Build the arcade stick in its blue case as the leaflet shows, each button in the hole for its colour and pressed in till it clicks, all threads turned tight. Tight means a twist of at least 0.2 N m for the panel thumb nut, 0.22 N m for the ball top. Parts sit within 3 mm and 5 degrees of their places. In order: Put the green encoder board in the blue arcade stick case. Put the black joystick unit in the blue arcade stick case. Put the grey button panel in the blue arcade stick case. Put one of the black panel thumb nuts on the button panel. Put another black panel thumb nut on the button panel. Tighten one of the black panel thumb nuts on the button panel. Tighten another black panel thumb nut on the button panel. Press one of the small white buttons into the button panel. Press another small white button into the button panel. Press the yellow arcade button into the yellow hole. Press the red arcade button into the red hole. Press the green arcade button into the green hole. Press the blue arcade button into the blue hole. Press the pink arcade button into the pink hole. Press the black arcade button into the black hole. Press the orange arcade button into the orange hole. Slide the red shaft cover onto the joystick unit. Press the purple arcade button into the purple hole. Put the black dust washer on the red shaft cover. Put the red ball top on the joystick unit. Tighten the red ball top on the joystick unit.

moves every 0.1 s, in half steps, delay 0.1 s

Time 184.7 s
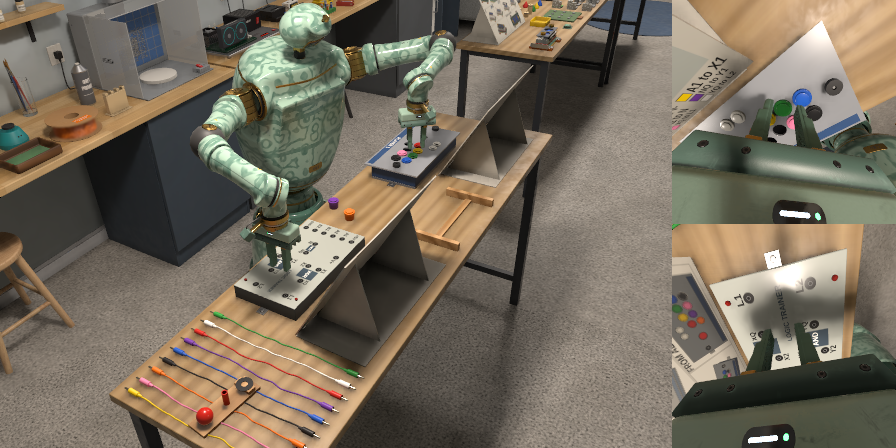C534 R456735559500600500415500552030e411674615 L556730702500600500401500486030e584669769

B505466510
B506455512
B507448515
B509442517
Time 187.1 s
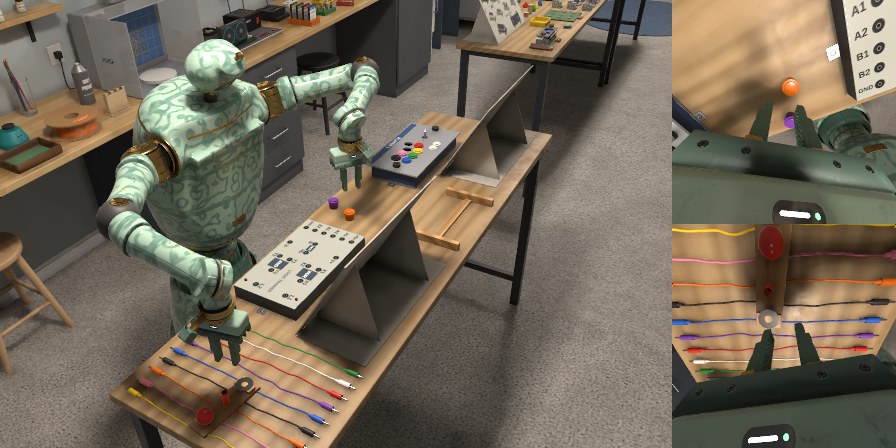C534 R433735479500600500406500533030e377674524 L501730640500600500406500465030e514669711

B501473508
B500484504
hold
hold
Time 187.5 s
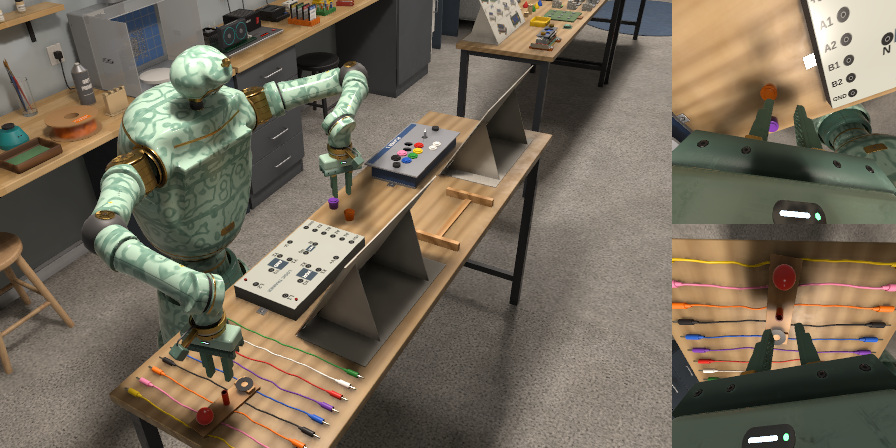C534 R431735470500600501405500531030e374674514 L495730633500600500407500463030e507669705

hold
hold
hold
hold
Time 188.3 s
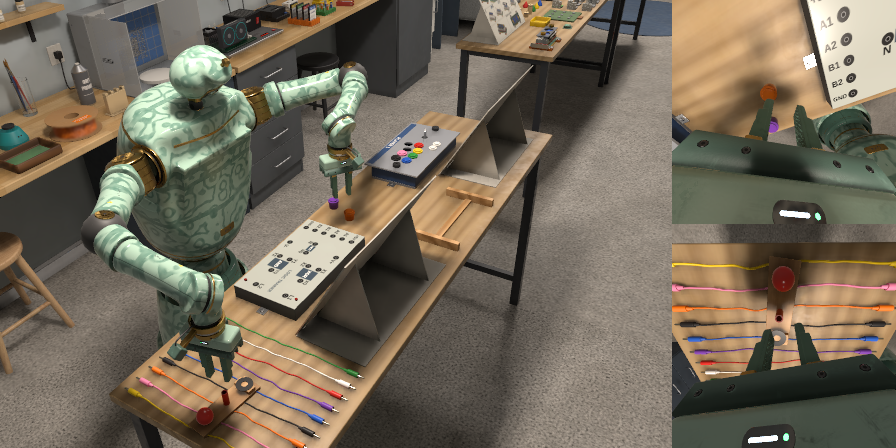C534 R430735469500600500407500537030e374674514 L496731634500600500407500463030e507671705

R494520483498536499500 L526548517
R496514490498518499500 L512530509
R497504497
L499500502
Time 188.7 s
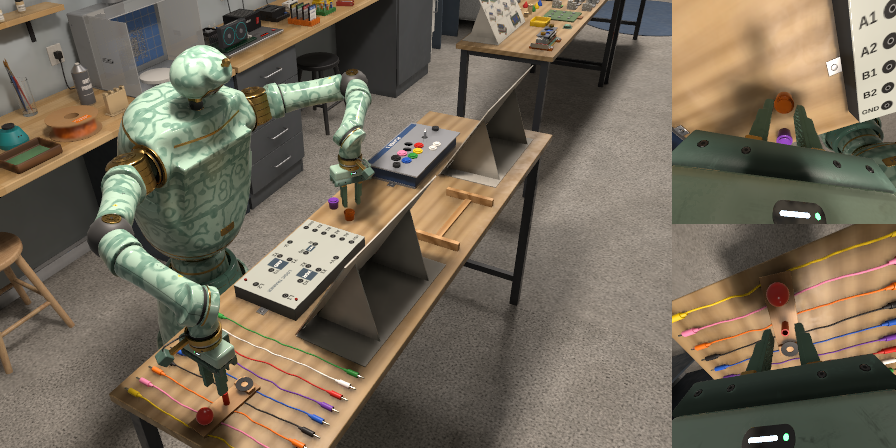C534 R429738465500600500421500561030e377677514 L502741637500600500407500463030e507677709

hold
hold
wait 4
R498498499
hold
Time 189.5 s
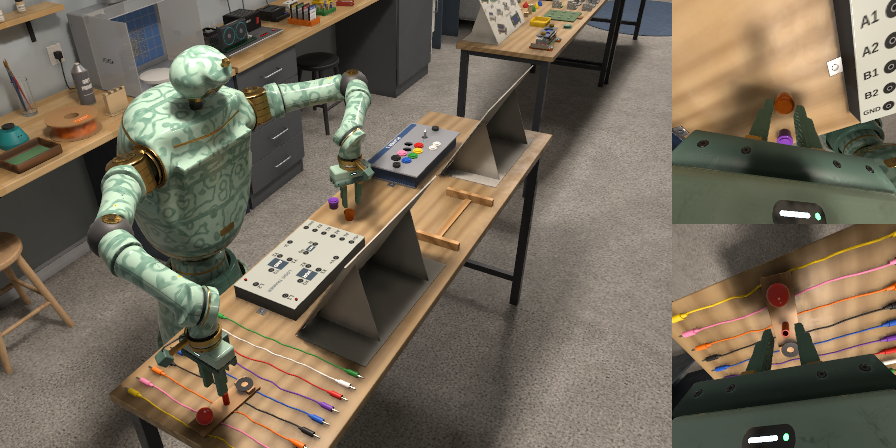C534 R429738465500600500421500561030e377677514 L502741637500600500407500463030e507677709

hold
hold
R506514511 L493510506
R514530519 L489524511
R513534516 L491528512
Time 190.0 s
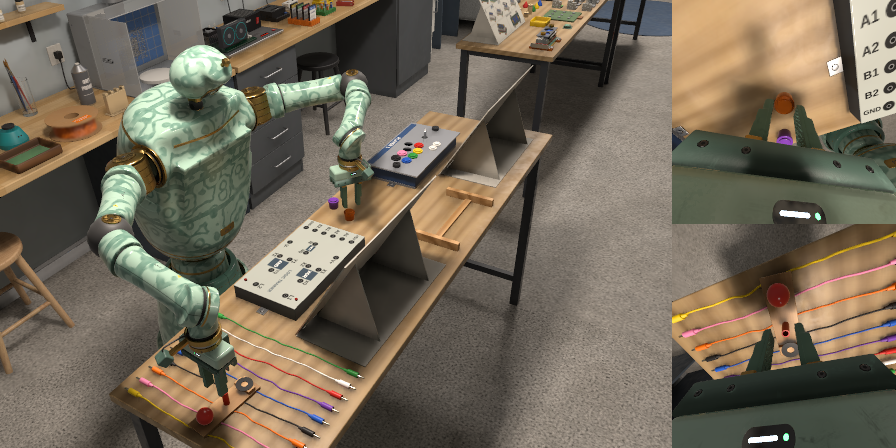C534 R430739466500600500421500561030e376677514 L502742637500600500407500463030e507678709

R507530509 L494526509
R502528505 L496520505
R499526502 L497512501
R499516502 L500506500
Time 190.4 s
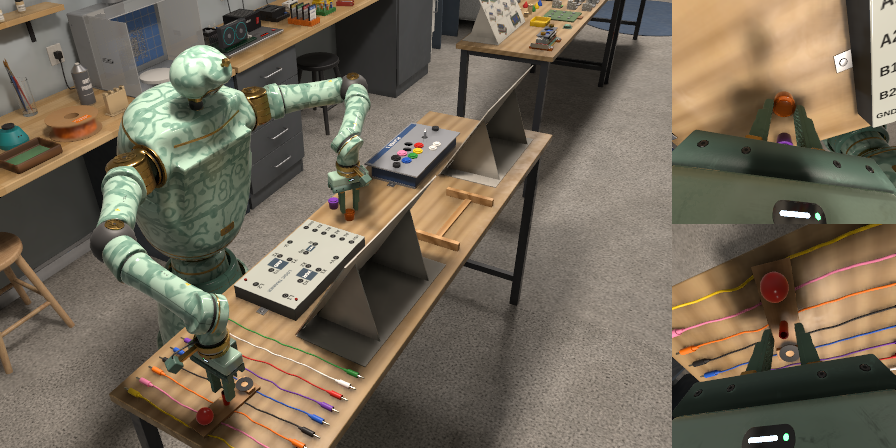C534 R432746468500600500421500561030e377680514 L500748639500600500407500463030e507681710

hold
hold
hold
R500498500500500500470
hold
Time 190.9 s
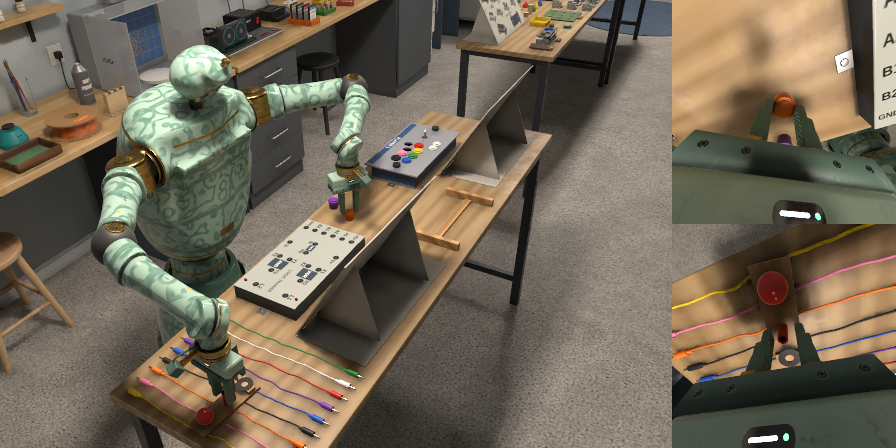C534 R432748468500600500421500561030e377681514 L500748639500600500407500463030e507681710

hold
hold
hold
hold
R504474510 L500498500
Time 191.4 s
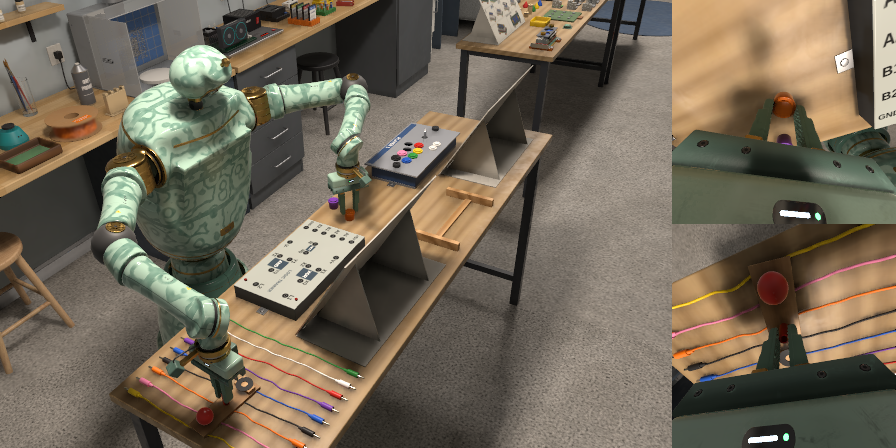C534 R432748468500600500421500561013e377681514 L500748639500600500407500463030e507681710

R513450527 L500496500
R529446561502496501500 L499496502
R545458593502490501500 L499496502500500500470
R554468612502488501500
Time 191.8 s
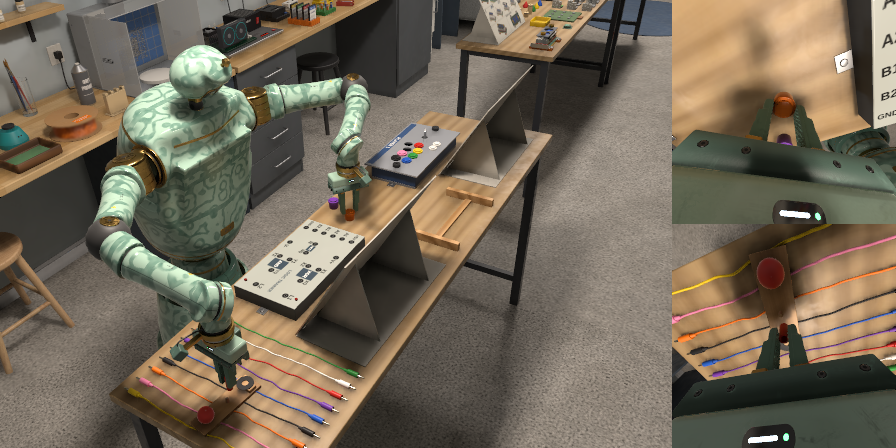C534 R435740474500600500420500560013e375677514 L500748639500600500407500463030e507681710

R557474617502490501500
R557476622502490501500
R555476621502488501500 L499494502
R556476619503488499500 L500472504
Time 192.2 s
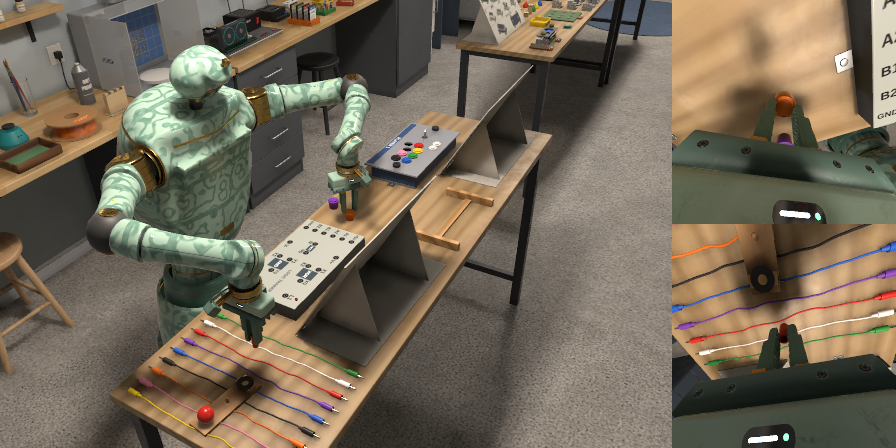C534 R447734499499600499415500553013e377673515 L501747639500600500407500463023e507681710

R558476620503488499500 L506446511
R558476620502490501500 L525438540
R557476622500490500500 L546442574
R555476621501488498500 L558460597
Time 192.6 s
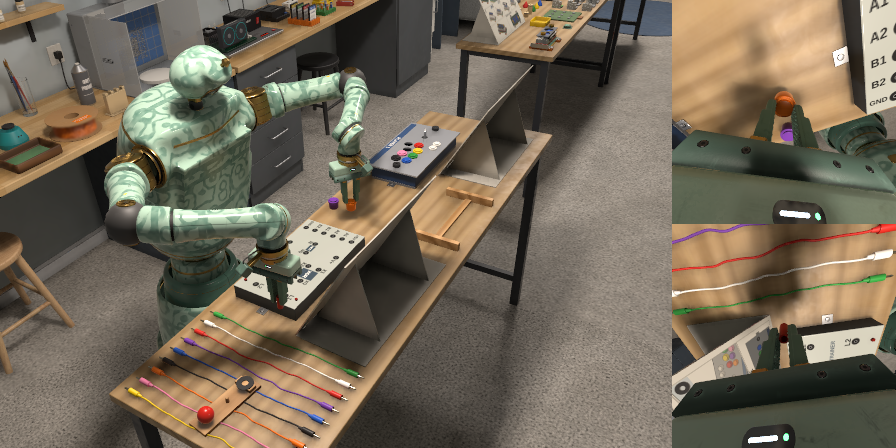C534 R459729523499600500411499546013e388670518 L503738643500600500407500463023e505676715

R557476617503488499500 L564476603
R557476617503490499500 L565482606
R556476619500490500500 L567484608
R554476618500488500500 L568484611
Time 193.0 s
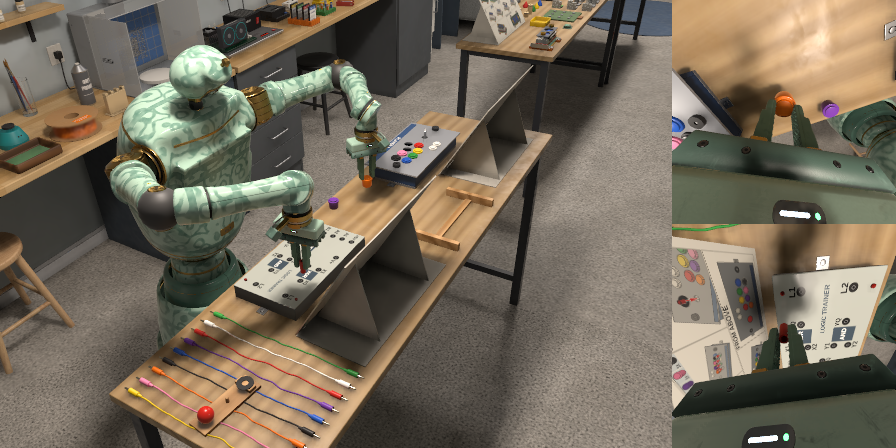C534 R472724549499600500408499539013e404667526 L516732664500600499407499463023e496677734

R554476614501488498500 L568482609
R548478601501490498500 L568482609
R539482585501494498500 L568484609
R521490549503496499500 L567484608
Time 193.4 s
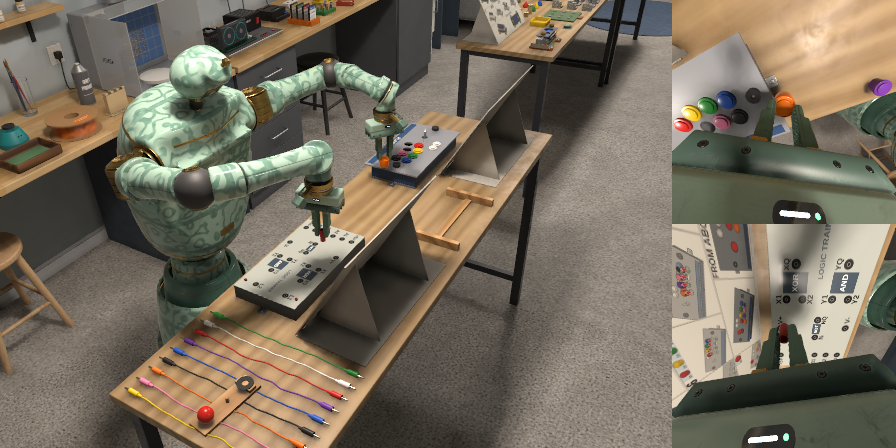C534 R483719573499600499405499531013e420663540 L531728687499600499407499463023e488680745

R507496516 L567482608
L567482608
L567486607
L558502597
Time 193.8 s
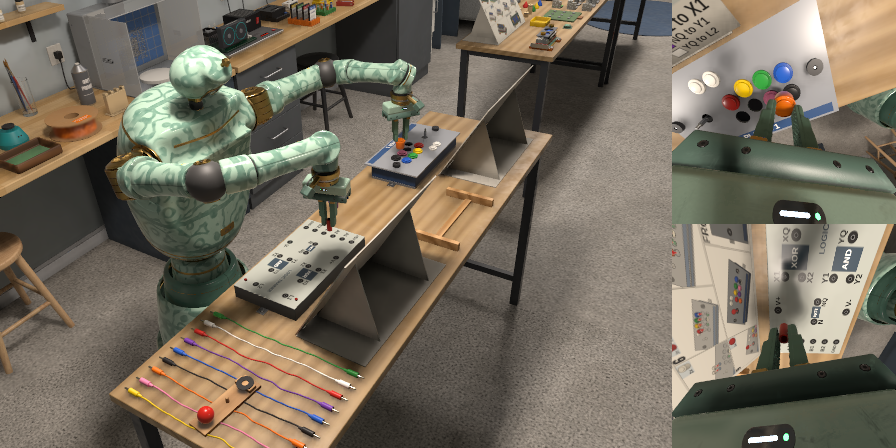C534 R486718579499600501404499529013e424663544 L545724710499600499407499463023e485681748

L547520577
L528536548
L513544520
L503530508
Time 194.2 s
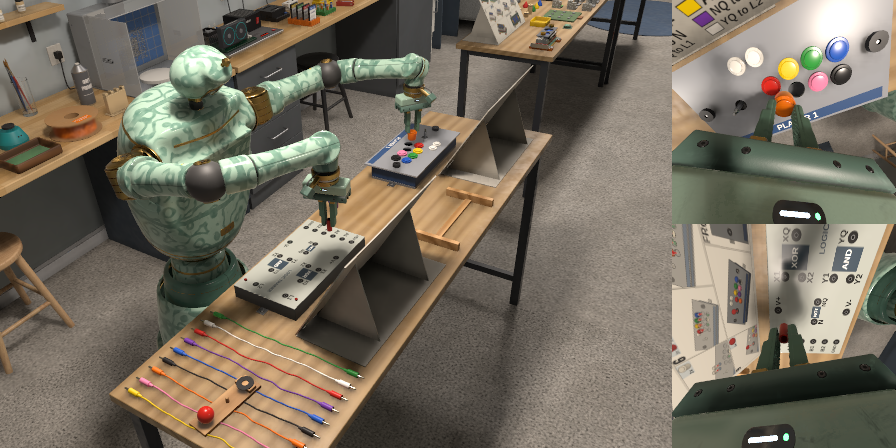C534 R486718579499600501404499529013e424663544 L556728726499600499407499463023e487681746

L499510502501500498500
hold
hold
L500500500
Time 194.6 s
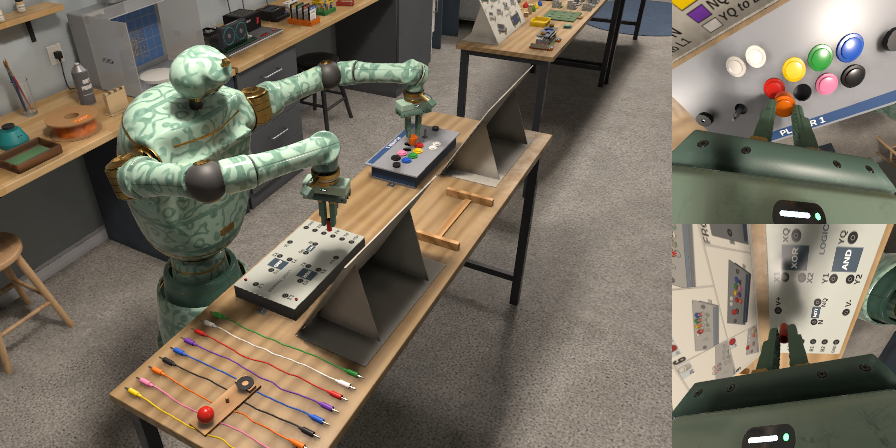C534 R486718579499600501404499529013e424663544 L556732727500600500407500463023e487682747

hold
hold
L488506514
L479512526
L482520523
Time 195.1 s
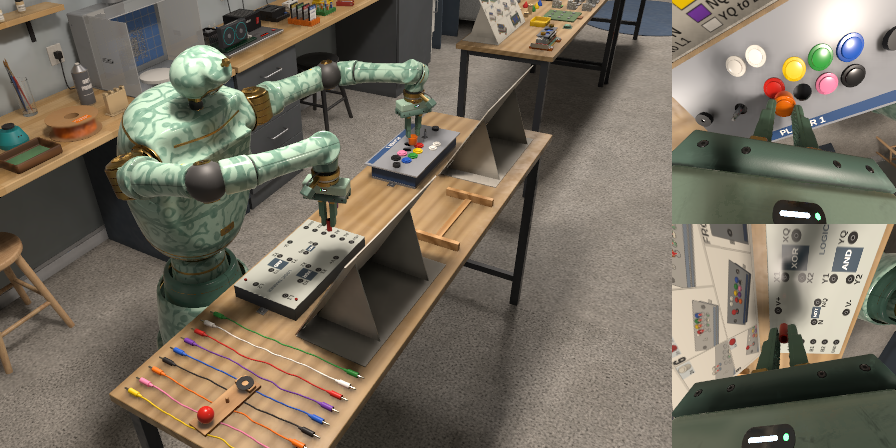C534 R486718579499600501404499529013e424663544 L556732728500600500407500463023e486682747

L490526513
L496526505
L496538505
L497546503
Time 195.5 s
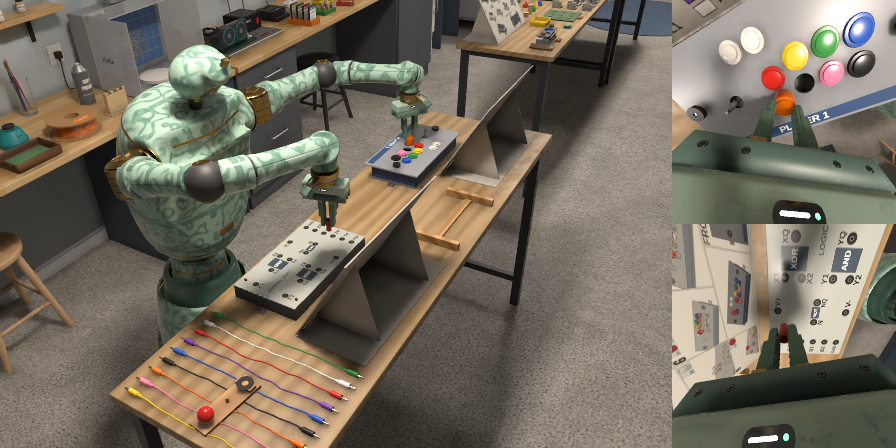C534 R486718579500600501404499529013e424663544 L553734731502600500407501463023e483683750

L497552503
L506506502499500502500
hold
L504506501
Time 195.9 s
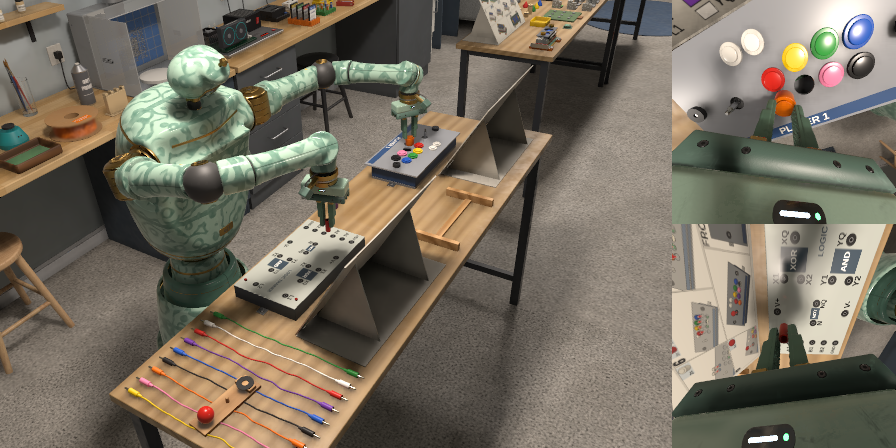C534 R486719579500600501404499529013e424664544 L554734731502600498407501463023e483683750

hold
hold
L499500502
L499496504
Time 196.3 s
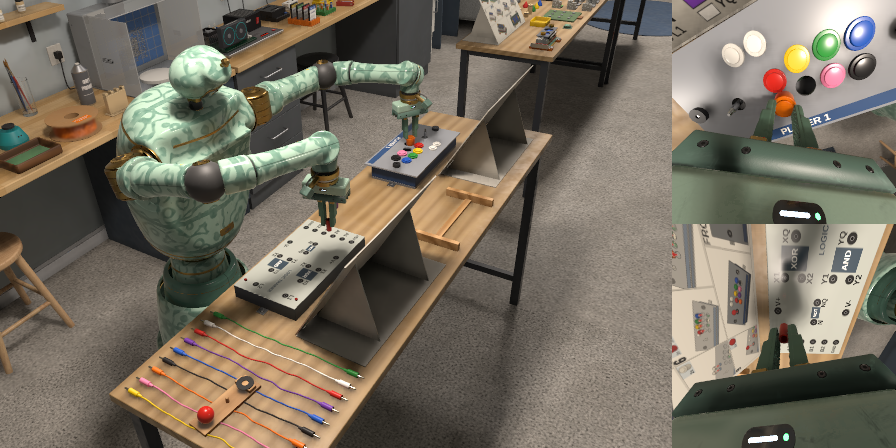C534 R486718579500600501404499529013e423663544 L554734731503600498407502463023e483683750

L495492507503500503500
L493488508502500505500
R498500499 L493492506503500503500
hold
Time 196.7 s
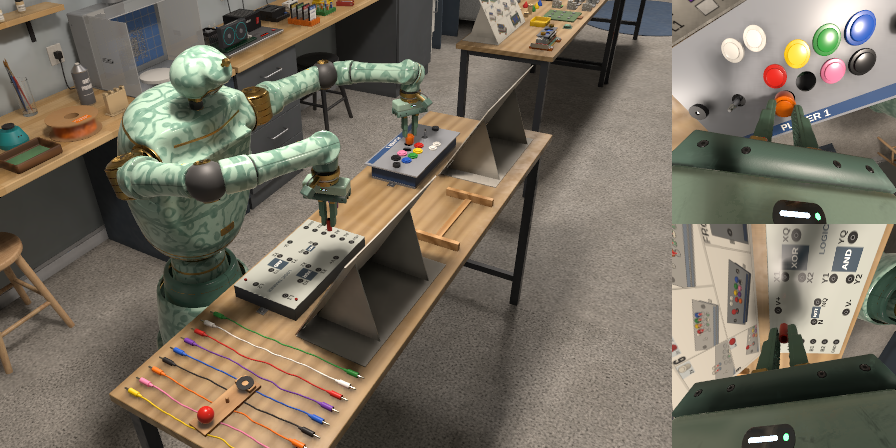C534 R486718579499600501404499529013e424663544 L554733732500600499407500463023e483683750

hold
L498498499
hold
hold
hold
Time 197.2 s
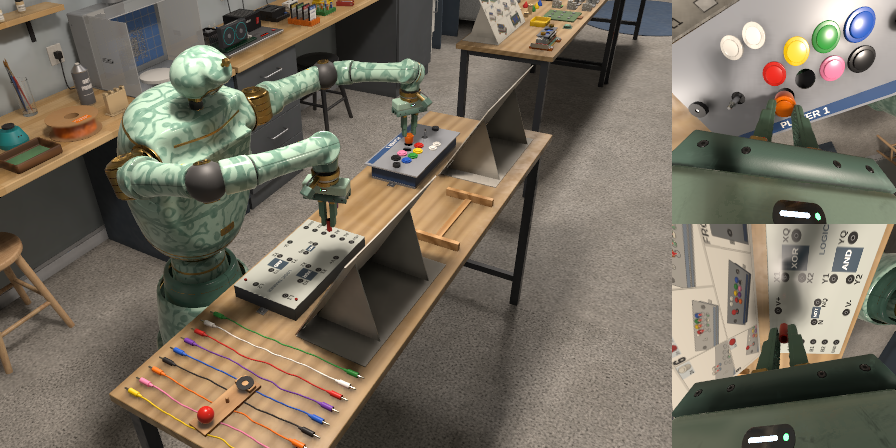C534 R486718579499600501404499529013e424663544 L553733732500600501407500463023e483683750

L498510499
L497522497
L499528497
L500526500
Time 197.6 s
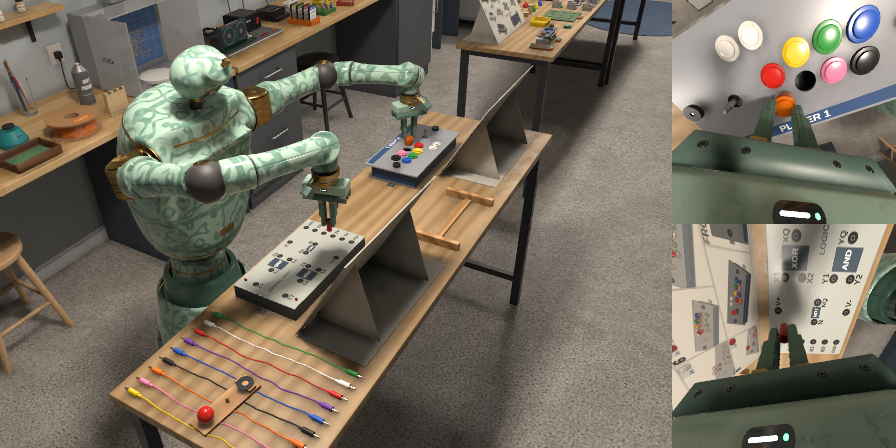C534 R486718579499600501404499529013e424663544 L553736732499600501407500463023e483683750

L498524499
L498518499
L497510501
hold
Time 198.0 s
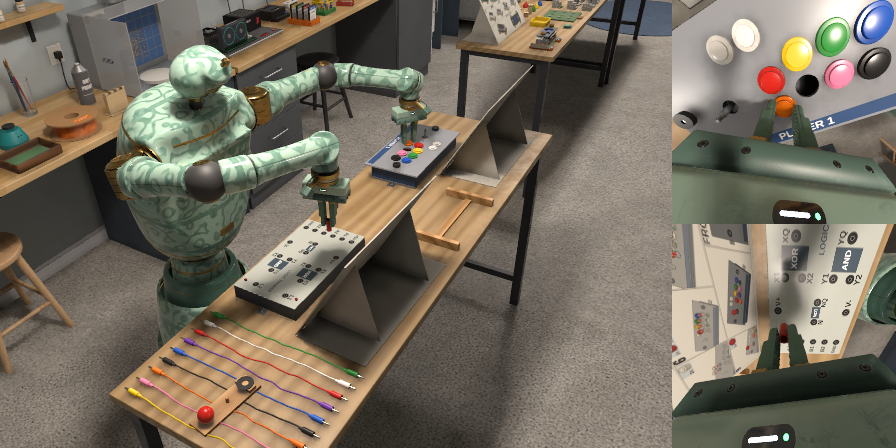C534 R486718579500600501404499529013e424663544 L553740731500600500407500463023e483684750

L499502502
L499494502
hold
hold
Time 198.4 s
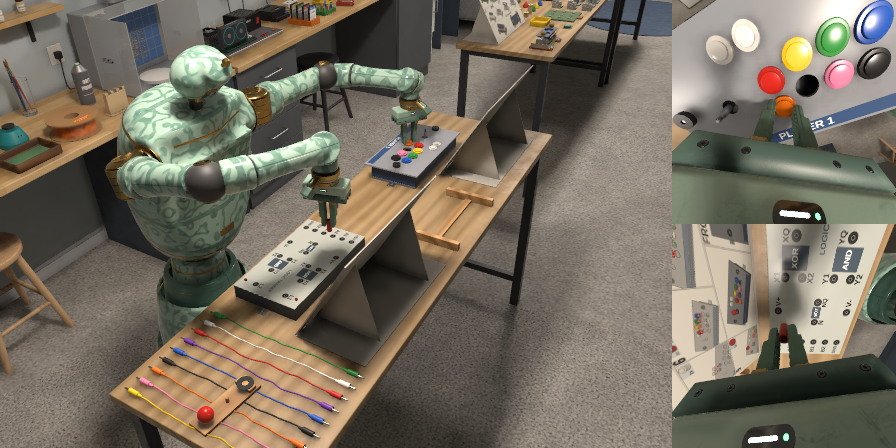C534 R486719579499600501404499529013e424663544 L553740731499600500407500463023e483684750

hold
hold
L498498499
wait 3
L497498501500500500510
L497498501500500500507
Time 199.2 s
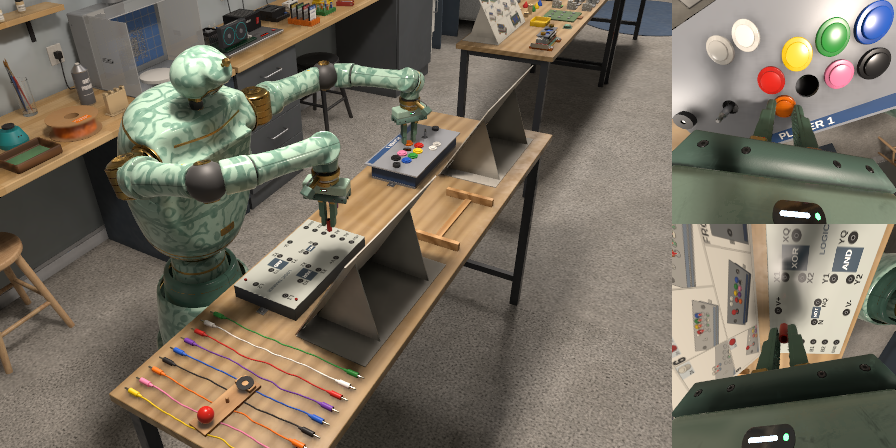C534 R486718579499600501404499529013e424663544 L553740731500600500407500463024e483684750

hold
hold
L496492494
L485474483
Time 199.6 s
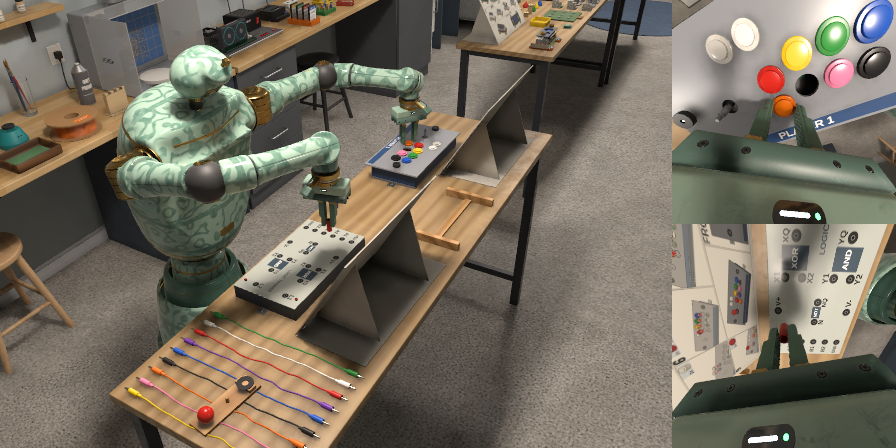C534 R486718579499600501404499529013e424663544 L553740731500600501407500463030e483684750

L467464463
L442472434
L425486414
L417496406
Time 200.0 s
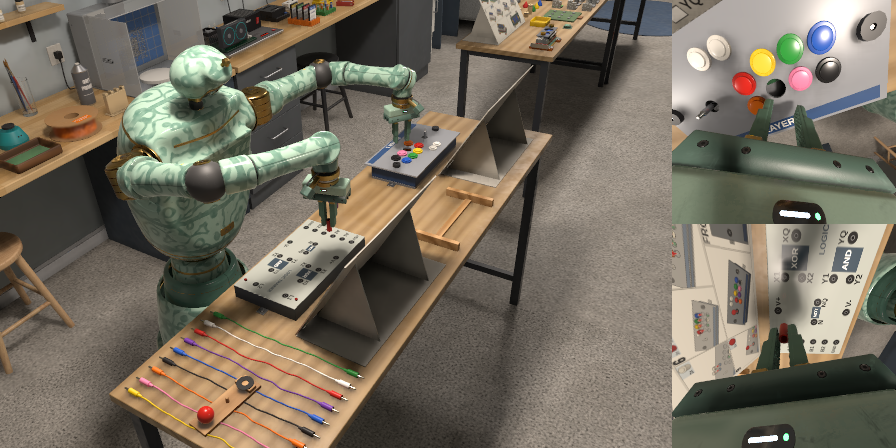C534 R486718579499600501404499529013e424663544 L544734721501600501407501463030e480683753

L416500404
L415502401497500503500
L415502401
L415502401
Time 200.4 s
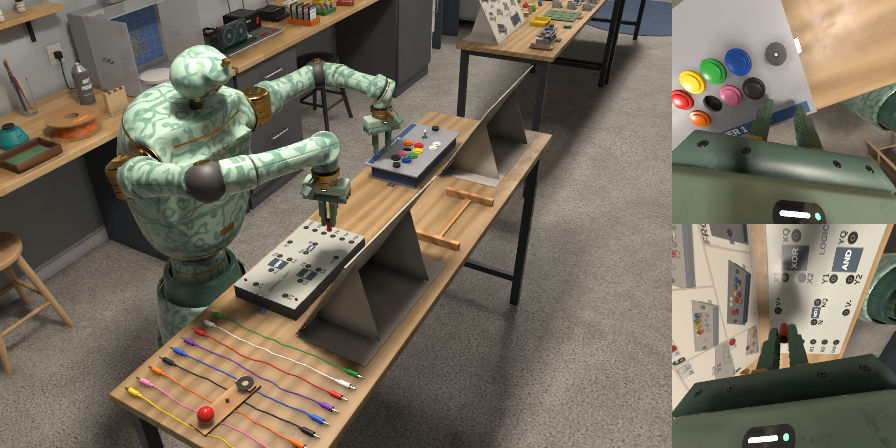C534 R486718579499600501404499529013e424663544 L526734700501600500407501463030e478683754

L416502404
L415502401
L415502401e551492454
L414502403e555488442
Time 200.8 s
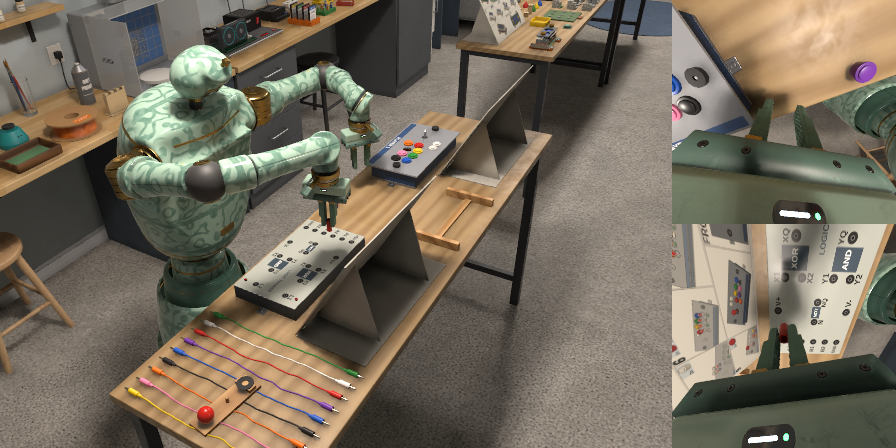C534 R486718579499600501404499529013e424663544 L509734680500600500407501463030e484684749

L417502406e559494427
L426510416e556500425
L439518431
L458528453
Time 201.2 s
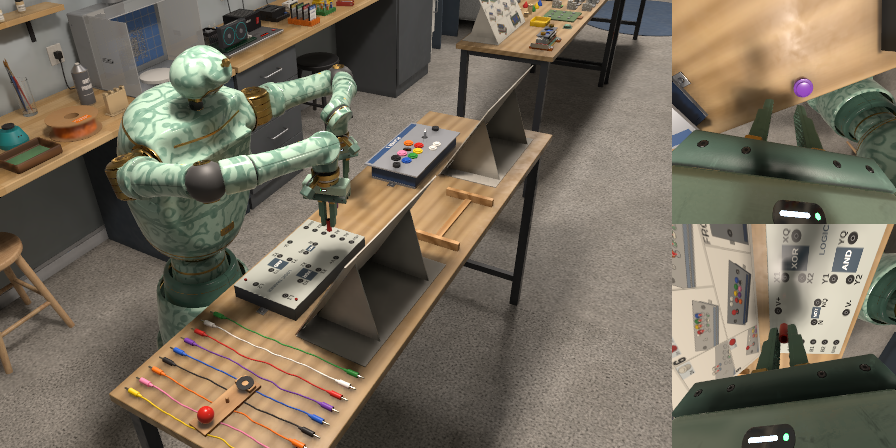C534 R486718579499600501404499529013e424663544 L492736661500600500407501463030e496682735

L474528473
L487516488
hold
hold
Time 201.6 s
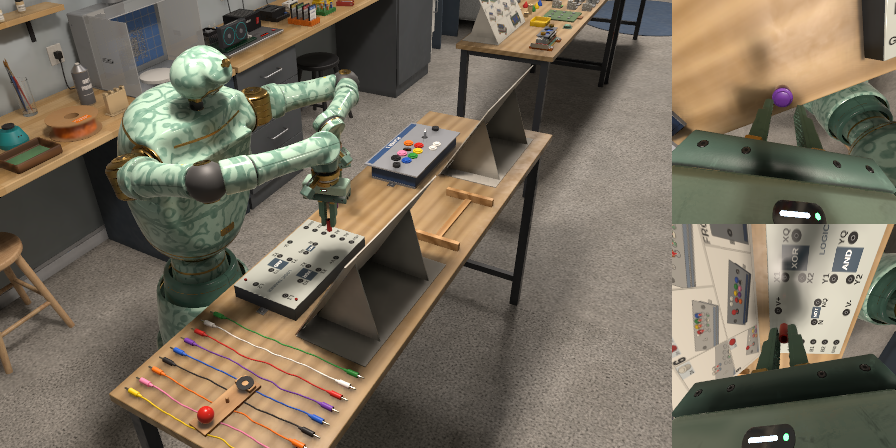C534 R486718579499600501404499529013e424663544 L488741656500600500407500463030e500684727

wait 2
L502514501
L502530501
L502532501
L500526500
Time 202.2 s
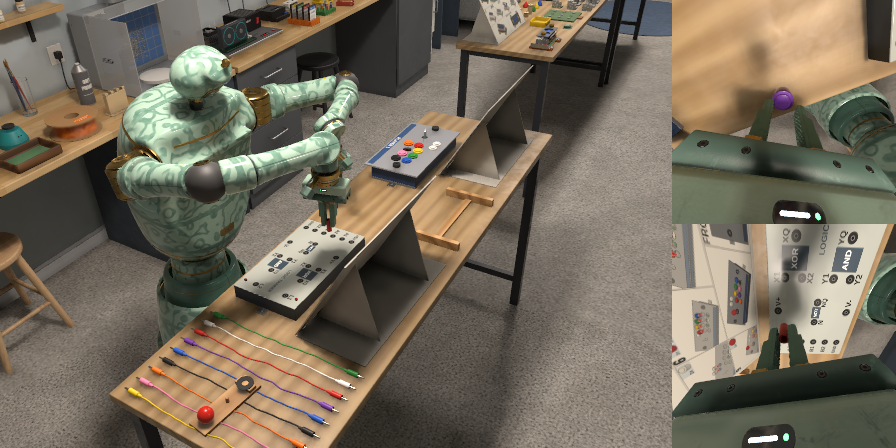C534 R486718579499600501404499529013e424663544 L488744656500600500407500463030e500685727

L500520500
L499514502
hold
hold
